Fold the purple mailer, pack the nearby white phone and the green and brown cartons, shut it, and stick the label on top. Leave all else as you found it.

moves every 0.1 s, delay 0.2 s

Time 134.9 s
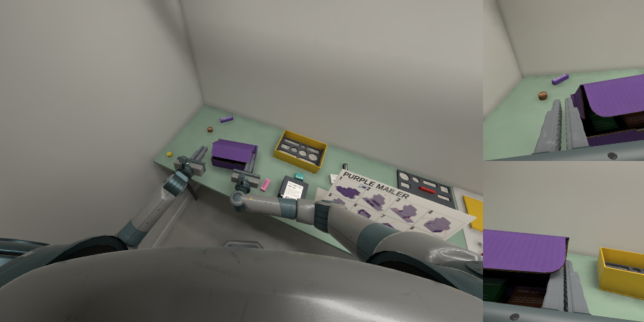C558 R514673369525511596597504474002e576642283 L453662376527534590596500472000e392644240 E503557

L536484512478511510500
R501500499500500500500 L542492505478511510500
L546499500478511509500
L546505499479511509500
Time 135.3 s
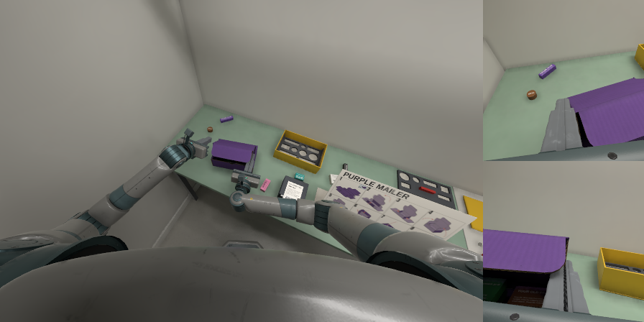C558 R514673369525511596597504475002e576642283 L461655382531558576592502460000e380631269 E503557

L545515502481510508500
R501500499500500500512 L543524506484508507500
L533524506489506505500
L519515504
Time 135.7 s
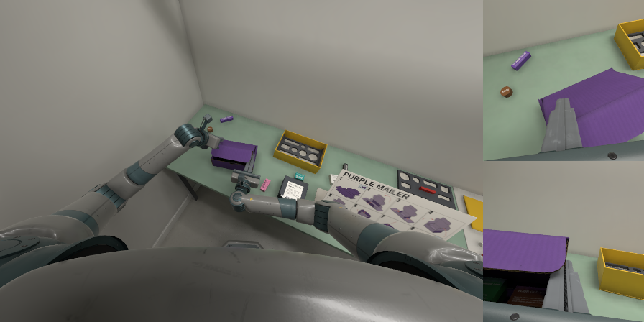C558 R513673369525511596597504475003e576642283 L476658383532576556586501449000e389627290 E503557

R501498499
hold
L501500498
hold
